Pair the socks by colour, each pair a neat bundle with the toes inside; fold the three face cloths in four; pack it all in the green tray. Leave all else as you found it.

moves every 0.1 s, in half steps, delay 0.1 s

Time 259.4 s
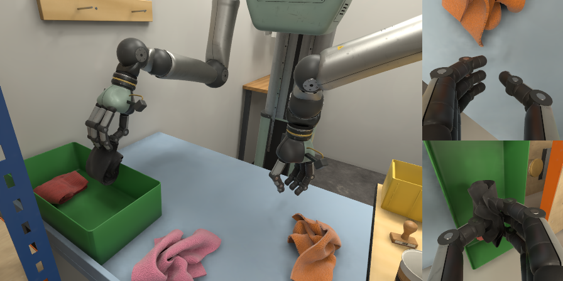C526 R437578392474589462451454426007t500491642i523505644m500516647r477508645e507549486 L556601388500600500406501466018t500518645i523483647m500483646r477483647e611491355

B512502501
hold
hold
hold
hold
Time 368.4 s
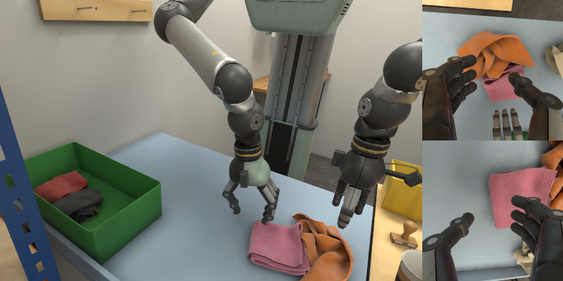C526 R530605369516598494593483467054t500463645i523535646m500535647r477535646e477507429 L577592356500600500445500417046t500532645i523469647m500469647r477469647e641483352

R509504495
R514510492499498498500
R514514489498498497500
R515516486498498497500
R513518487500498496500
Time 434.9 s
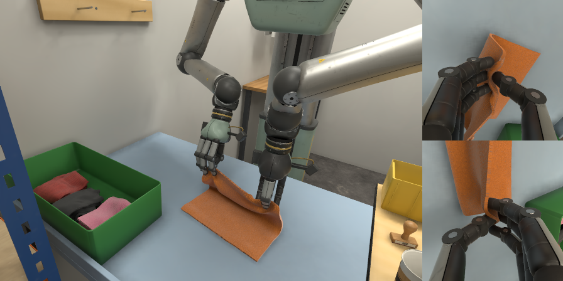C526 R503603407480591463440459431000t500496642i523500644m500512648r477499644e481544511 L541606378497600495463494407003t500508643i523493645m500488646r477492645e603500352

R482520478503500501500 L488514484501474502500
R482520478503500501500 L489516486501474502500
R483520480503500501500 L489516486501474502500r500506498
R484522481504502500500 L489518486502476499500
R484520481505502501500 L490518487502480499500
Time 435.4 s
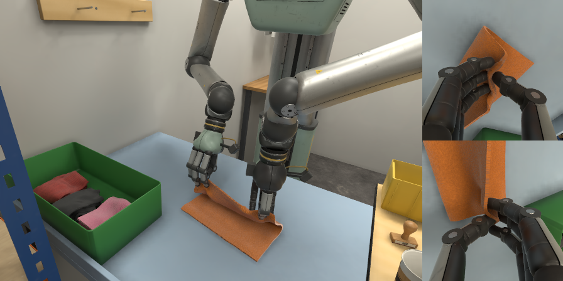C526 R498609401480592466440461430000t500496642i523500644m500512648r477499644e490547508 L538610373497600496486495401003t500508643i523493645m500488646r477491646e602503354

R485522483505500501500 L492518486500484500500
R488524484504500500500 L492520486500486500500
R489522486504500500500 L492520491501488502500
R490522487504500500500 L493520492501488502500
R492518491503500501500 L496516493500492500500
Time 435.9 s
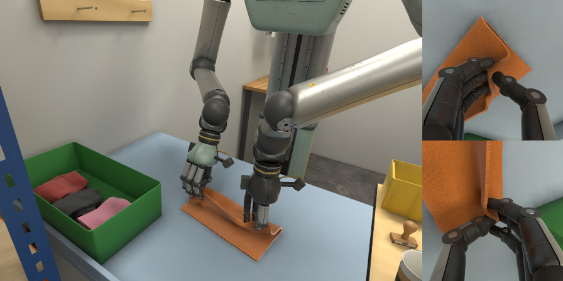C526 R494615396480594471440465428000t500496642i523500644m500512648r477499644e495549502 L535616370498600497500497400003t500508643i523493645m500488646r477490646e599506356

R494514494 L497512495500494500500
L499506498500496500500
hold
hold
hold
R499502503 L501500502
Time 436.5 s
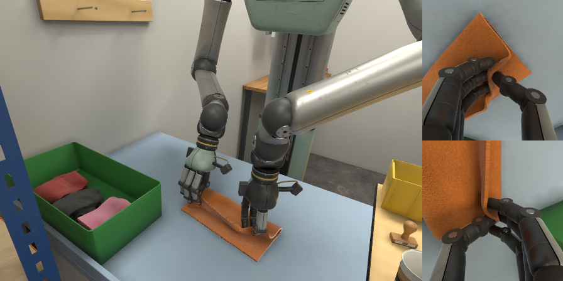C526 R493618395480594472440466428000t500496642i523500644m500512648r477499644e496549499 L534619369498600497504497400003t500508643i523493645m500488646r477490646e598508357

R500504500503500501500 L501502502
R500504500
R501504502 L502502503
R501504502 L502502503
R501504502 L502502503
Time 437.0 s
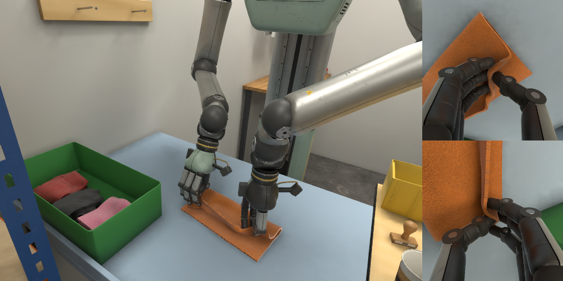C526 R493619395480594473440466428000t500496642i523500644m500512648r477499644e496549498 L534619369498600497504497400003t500508643i523493645m500488646r477490646e598508358

L501502502
hold
hold
hold
R498498501t500508496i500500499m500487495 L500498500t500491496i500503499r500506498
R497498499t500503499i500503501m500491497r500504501 L501498497t500497499i500499501m500505499r500502499
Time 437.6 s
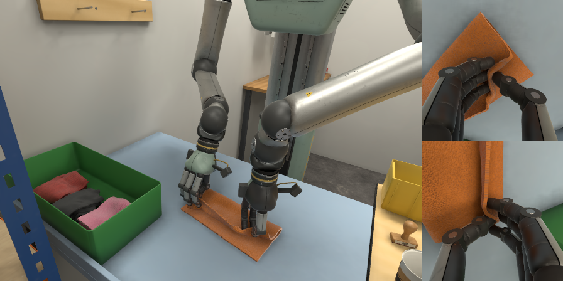C526 R493620395480594473440466428000t500496642i523500644m500512648r477499644e497549498 L534620369498600497504497400003t500508643i523494645m500488646r477490646e597509358

R497498499t500493502i500510503m500499499r500511503 L501498497t500506501i500493501m500499499r500496500
R496496498t500494502i500508503m500497498r500509503 L502498496t500506502i500494502m500499500r500497500
R498496497t500490502i500512503m500500498r500510502 L502498496t500510502i500491501m500496500r500494500
Rt500493502i500506501m500498498r500504501 L501498497t500507502i500496501m500498501r500497501
R499496498t500491501i500506500m500503498r500505500 L499498498t500507501i500495500m500495500r500495500
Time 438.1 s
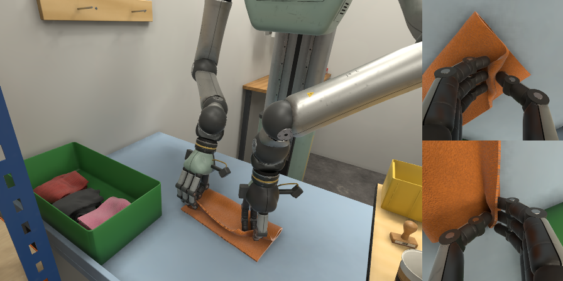C526 R492620394480594473440467428004t500489644i523510647m500511647r477509646e497549498 L534620368498600497504497400012t500515645i523486647m500485647r477486646e598508358

R496496498t500497500i500501500m500501500r500502500 L499498498t500502500i500499500m500498500r500499500
Rt500496500i500504500m500505501r500505500 L501498497t500504500i500496500m500495500r500496500
R499498498t500495500i500506500m500507501r500507500 Lt500504500i500495500m500495500r500496500
Lm500496500
L500500500m500498500
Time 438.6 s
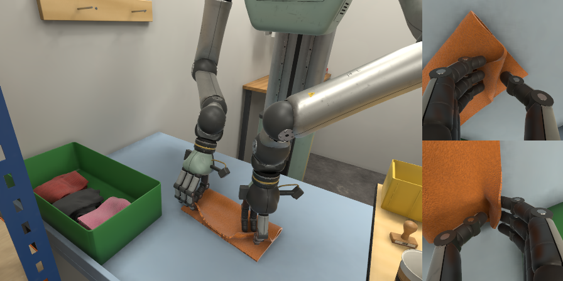C526 R492619393480594473440466427016t500482645i523516646m500516647r477516646e497549497 L534620367498600497504497400023t500521645i523481647m500480647r477481647e598508357

hold
hold
hold
R497494499 L502494496
R495492499498500501500 L502490487
R494486497 L501486478
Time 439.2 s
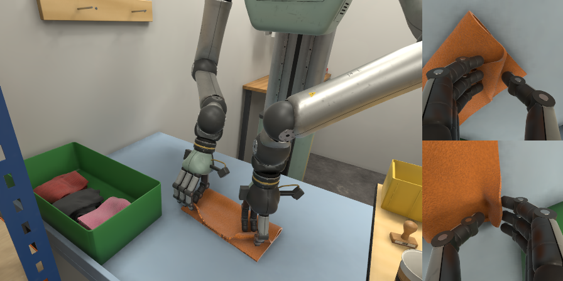C526 R491619392480594473440466428022t500479645i523519646m500519647r477519646e497549497 L534619365498600497504497400026t500522645i523479647m500479647r477479647e598508357

R494482497498498501500 L501484474500502500500
R492476495499496498500 L503478470500504500500
R496474498499492498500 L505474474500506500500
R500474500498484501500 L512472481500512500500e507474484
R502476503499478503500 L516470488500518500500
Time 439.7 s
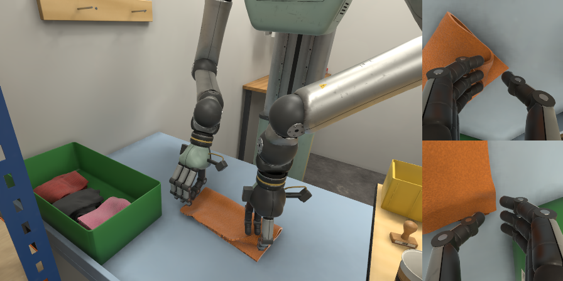C526 R490613391481594471444465425022t500479645i523519646m500519647r477519646e497549497 L535614358498600497500497400026t500523645i523479647m500479647r477479647e599504355

R505478504499476503500 L520470491499520498500
R508476502499474503500 L523468491499520498500
R509478504498476501500 L524468493500520500500
R512480505498476501500 L526468494500520500500
R515480505498476504500 L528470497499520498500
